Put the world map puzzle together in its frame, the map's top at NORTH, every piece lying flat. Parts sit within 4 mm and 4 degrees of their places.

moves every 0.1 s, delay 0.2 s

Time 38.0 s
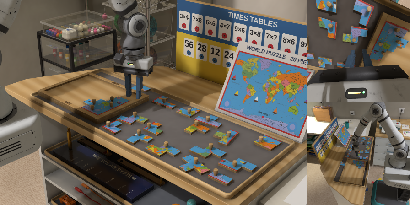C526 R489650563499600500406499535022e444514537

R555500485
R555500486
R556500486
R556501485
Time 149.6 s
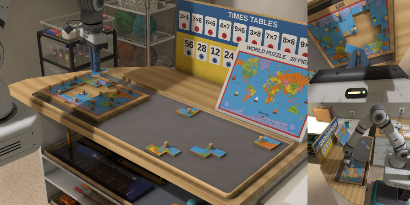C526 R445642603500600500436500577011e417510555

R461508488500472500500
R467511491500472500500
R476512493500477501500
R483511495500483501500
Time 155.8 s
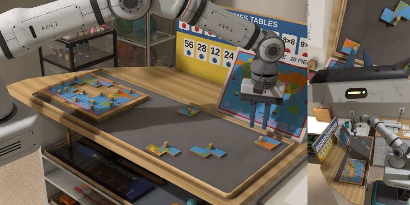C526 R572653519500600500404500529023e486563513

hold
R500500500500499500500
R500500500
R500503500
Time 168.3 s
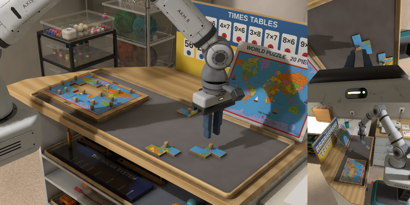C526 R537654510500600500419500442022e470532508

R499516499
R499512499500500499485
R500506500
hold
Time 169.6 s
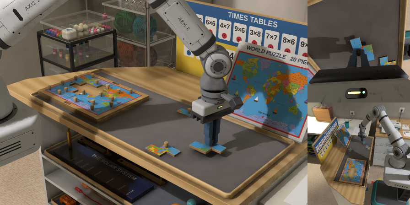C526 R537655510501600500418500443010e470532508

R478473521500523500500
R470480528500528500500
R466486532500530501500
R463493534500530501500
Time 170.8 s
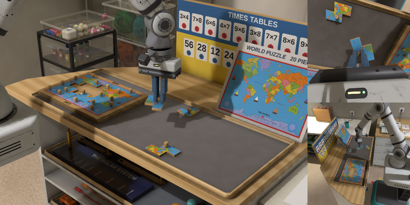C526 R499642546500600500414500551010e445511526

R463500534500531500500
R463500534500531500500
R464499535501531500500
R463499535501530500500
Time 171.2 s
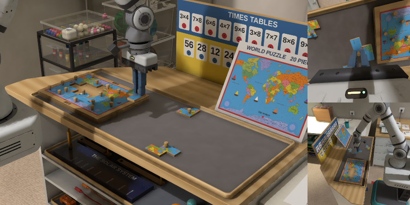C526 R485642560500600499444501583010e437508533

R463500534500530500500
R464500535500531500500
R464500535501531500500
R463499534501531500500
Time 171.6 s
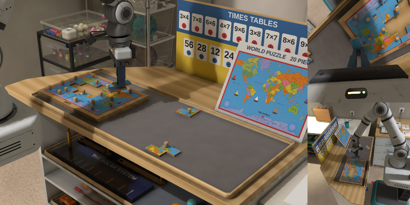C526 R470642574500600499482501598010e430507540

R463500534500531501500
R463500535500531501500
R464500535500530500500
R463501534501530500500
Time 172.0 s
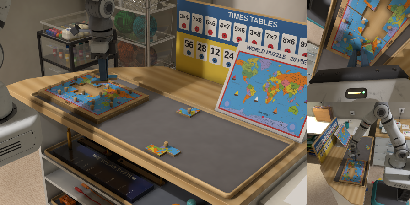C526 R455642588500600499525501597010e422507547

R464504534501531500500
R467508531501531500500
R472511527500530500500
R479512519500525500500
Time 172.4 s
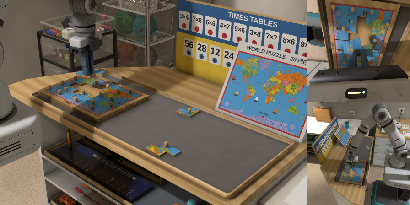C526 R441644601500600500563500578011e416509555

R487511513501518501500
R493507506501510501500
R497503502
hold
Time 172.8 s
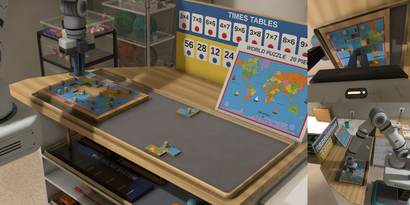C526 R435648607500600500581500558011e414512560

hold
hold
R500508500500498500500
R500517500500497500500
R500520500
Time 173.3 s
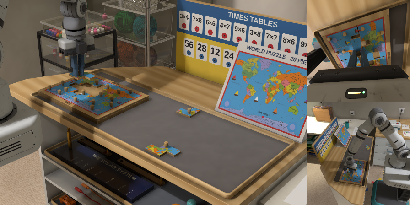C526 R435649607500600500581500559011e414513561

R500516500
R500511500
R500508500
R500505500
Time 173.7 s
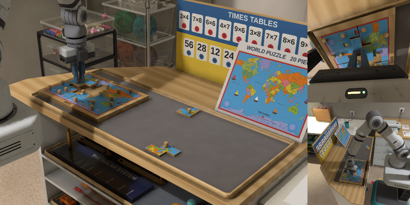C526 R435656607499600500580500560011e416517566

R500504500
R500504499
R500503500
R500502501500499500500
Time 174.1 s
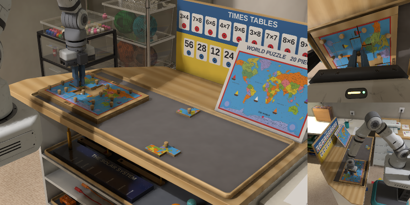C526 R435658608500600500580500560011e417518567

R499500503
hold
R500500502
hold
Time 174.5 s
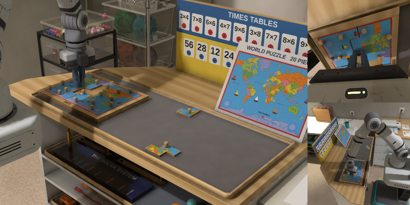C526 R434659608500600500579500561011e416519567

hold
R500500501500500499511
hold
hold
hold
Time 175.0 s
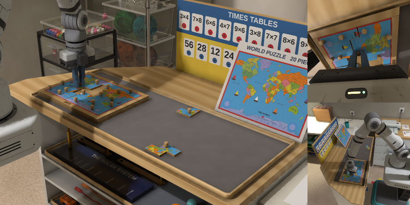C526 R434659608500600500579500561016e416519568

R500498500
R500490500
R501482499
R504479495
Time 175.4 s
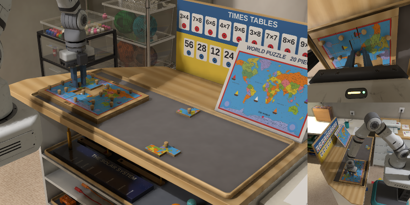C526 R435658608500600500579500561022e416518567

R508482489
R515488480
R522493472
R529496462500501501500
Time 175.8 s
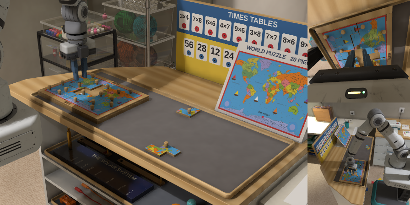C526 R438651604500600500579500561022e416513560

R534499456
R536500452
R537500452
R537500452
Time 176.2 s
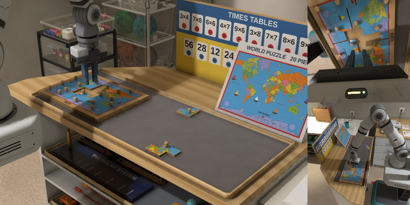C526 R450650588499600500580500560022e423510551

R537500452
R537500452500501499500
R537499452
R537500452
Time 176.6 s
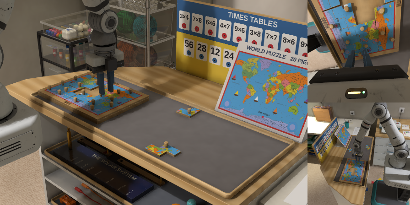C526 R465650568499600501580500560022e432509541

R537500452
R537500452
R537500452
R538500453
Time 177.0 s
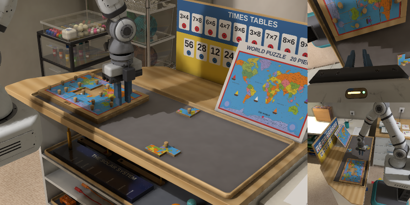C526 R479650549500600501580500559022e440509530

R538500453499501500500
R538501452
R536502452
R533505457
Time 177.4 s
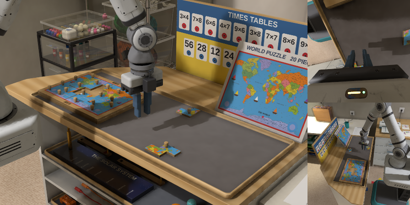C526 R494650530499600501581500559022e448511519

R529507464
R522507473
R515506482
R507504491
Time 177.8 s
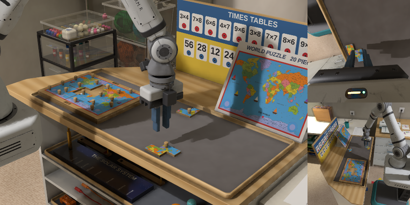C526 R506652515499600500581500559022e455516511

hold
hold
hold
R499505499
R498510498
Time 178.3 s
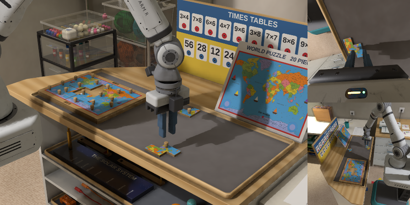C526 R507653512500600500581500559022e456517509

R499516498
R500518499
R500517500
R500512500500501500485
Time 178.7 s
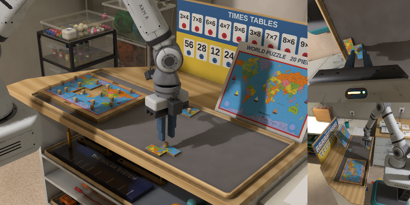C526 R507658512500600500581500559022e459520509

R500506500
hold
hold
hold
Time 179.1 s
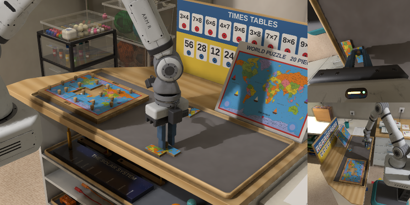C526 R507662512500600500581500558012e462522510

hold
R500498500
R500490500
R499480501500499500500
R496470505500496500500
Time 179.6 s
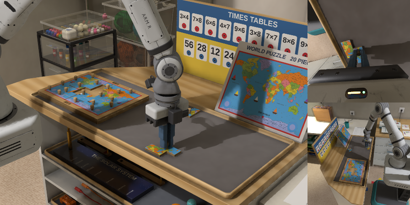C526 R507661512500600500581500558010e461522509

R493466511500493500500
R487468521500487500500
R480474530500482500500
R474481540500479500500
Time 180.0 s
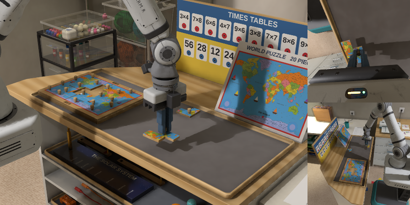C526 R504648516500600500575500566010e451513511

R470486546500478500500
R468492550501477501500
R468497551501477501500
R468500551501477501500
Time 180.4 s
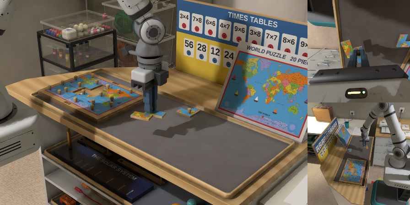C526 R493642534500600500552500585010e441508520

R467500551500477500500
R467500551501476500500
R467500550501476500500
R468500550501477501500
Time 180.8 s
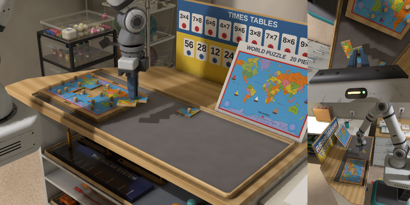C526 R480642554500600500522500598010e435506530

R468500551500477501500
R468500551500477501500
R467501551501477500500
R467502551501477500500
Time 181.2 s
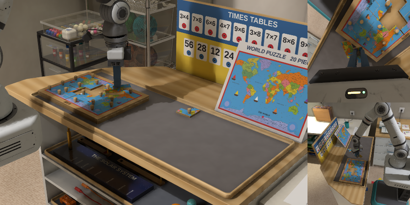C526 R467642574500600499490501599010e428507540

R468504550501476500500
R471508546500476501500
R476512539500477501500
R482513529501482501500
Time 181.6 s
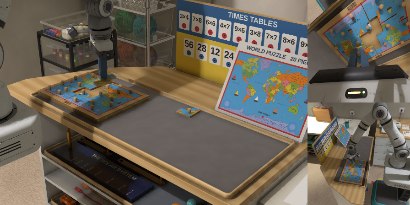C526 R455644594500600500458501591010e423509551

R488512520501487500500
R494507510501493500500
R498503504
hold
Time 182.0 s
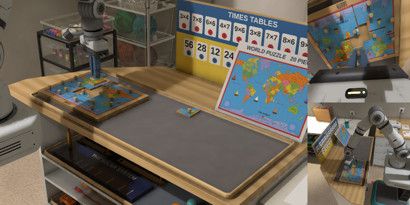C526 R449648603500600500441500581010e421513558

R500500500500500500500
R500500500
R500505500
R500513499
R501519499
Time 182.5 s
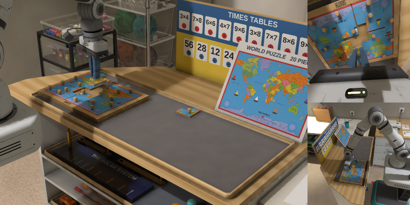C526 R449648603500600500441500581010e422514558

R501518500
R500513500
R499509500
R500506500
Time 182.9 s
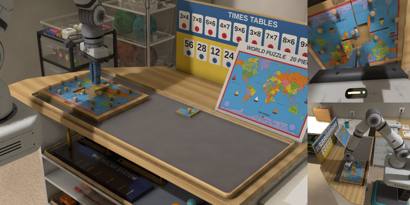C526 R450655603500600500441500581010e424517562

R500505500
R500504500
R500503500
R501502500
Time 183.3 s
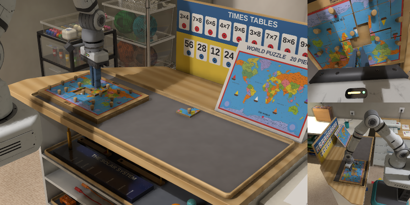C526 R450658603500600500441500581010e425519564

R502501500
R502501500
hold
R501500500
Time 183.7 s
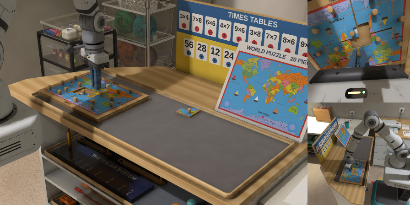C526 R450659603500600500441500581010e425519564

hold
hold
R501500500500500500512
hold
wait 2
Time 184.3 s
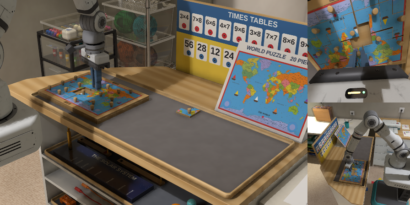C526 R450659603500600500441500581017e426520564

hold
hold
R500495500
R500486500
R503479498500502500500
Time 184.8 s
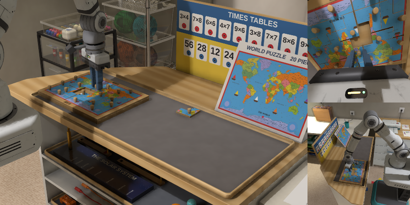C526 R450658603500600500441500581022e426519564

R507479496500505500500
R515485492500509500500
R524491488500513500500
R534495482500517500500
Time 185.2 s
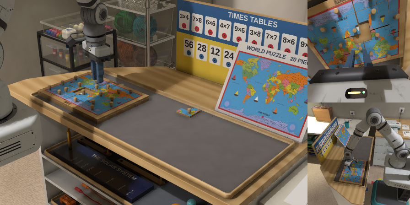C526 R453651602500600500446500584022e425515559

R542497478500519500500
R546499476500520500500
R548500475500520500500
R548500474499520499500
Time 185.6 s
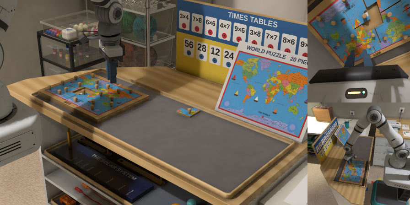C526 R469649593499600501469499595022e432515553

R548500475499520499500
R547500475500520499500
R548500475500520500500
R548500475500520500500
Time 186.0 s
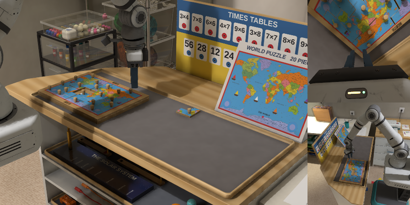C526 R488650583500600500496500600022e442518547

R548500475500520500500
R547500475500520499500
R548501475499520499500
R545503477499520500500
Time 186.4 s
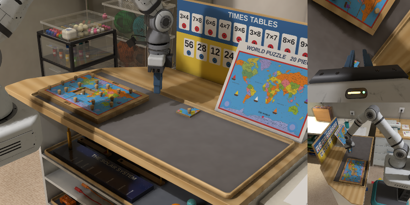C526 R507650573500600501524499597022e452523541

R540505479500520500500
R532505483500518499500
R522505488500514499500
R513504494500509499500
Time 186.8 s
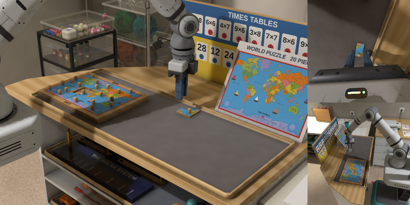C526 R523651564500600500550500587022e461529537

R506502497
R502500499500501500500
hold
hold
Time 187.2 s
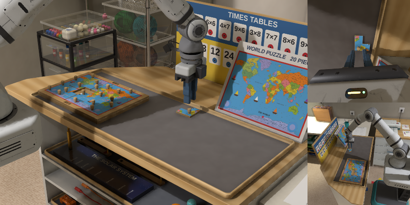C526 R527652562500600500557500583022e463531536

R499506500
R499513500
R500519500
R500520500
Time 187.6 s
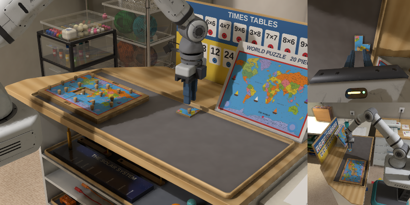C526 R527655562500600500557500583022e464533536

R500516500
R500512500500500500484
R500506500
hold
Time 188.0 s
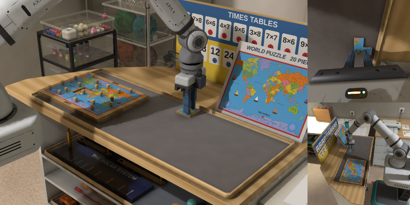C526 R527661562500600500556500583022e467537538

hold
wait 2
R500498500
R500490500
R499479500
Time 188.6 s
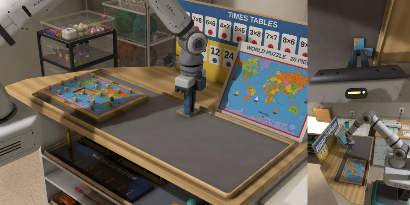C526 R527662562500600500556500583011e467537538

R496470501500496500500
R493466503500490500500
R487468506500482500500
R480473509500475500500
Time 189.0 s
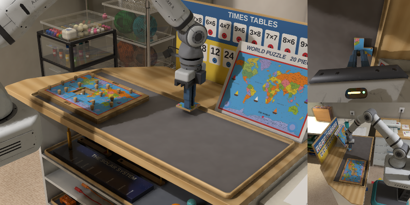C526 R526654563500600500554500584011e462530536

R473480512500470500500
R469485514500468500500
R467492515500468500500
R466497515500468501500
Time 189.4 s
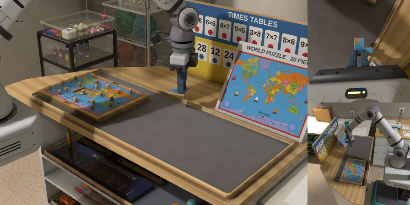C526 R517644567500600500521500598011e454522537

R466500515500468501500
R466500515500468500500
R466499515500468500500
R466500515500468500500
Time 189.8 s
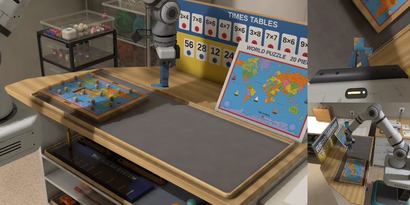C526 R504642573500600500476500597011e446517540

R467500515500468501500
R466500515500468501500
R467499515500468500500
R466500515500468500500
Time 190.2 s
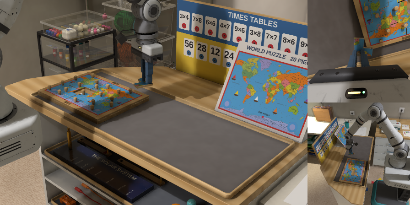C526 R490642579500600500436500577011e439514543

R466500515500468501500
R467500515500468501500
R467499514500468500500
R466500514501468500500
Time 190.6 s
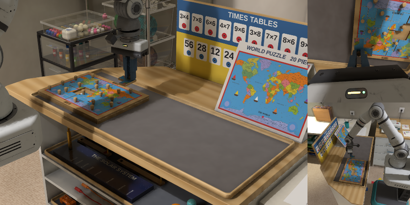C526 R477642585500600500409500541011e433512546

R466499515501468500500
R466500515500468501500
R467500515500468501500
R467500515500468501500
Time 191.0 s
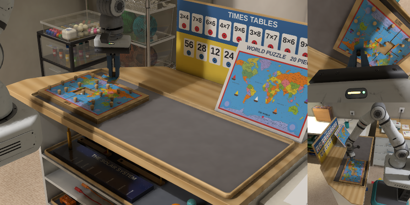C526 R463642591501600500400501498011e425510549

R467501515500468500500
R467503515500468500500
R470508514500468500500
R474511511500469501500
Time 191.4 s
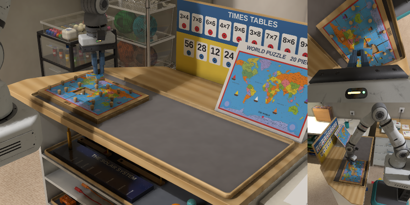C526 R450643598500600500411500454011e419509553

R481513508501474501500
R487511506501481501500
R494507503500490500500
R498502501500496500500
